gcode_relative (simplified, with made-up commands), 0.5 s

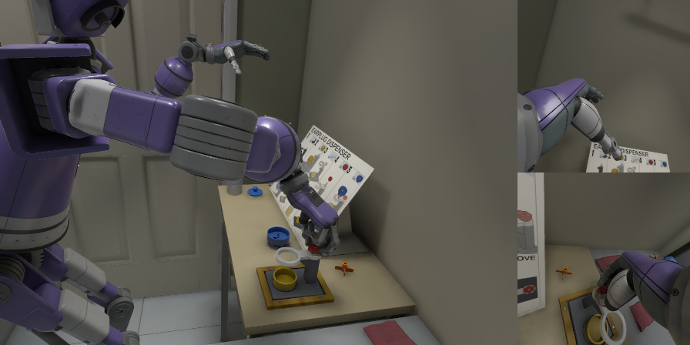R 497 -367 112, 1 0 -100, 47 -88 0, 18, tips 17 31 124, 24 61 124, 8 67 126, -10 42 57. L 564 140 451, 37 -83 -42, -85 -11 -52, 96, tips 15 12 123, 21 -106 124, 4 -106 125, -13 -107 122. Base. Camera 102 -815 532, 43 81 -40, 89 -45 6

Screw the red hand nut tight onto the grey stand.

T1 G91 G1 X0.5 Y-0.3 Z1.0 A0.0 B0.0 C0.0 S23.8
T1 M100 (thumb) -5.2 -31.1 12.4
T1 M100 (index) 2.6 12.3 3.8
T1 M100 (middle) 1.7 25.1 10.3
T1 M100 (ring) 0.0 -1.2 1.2
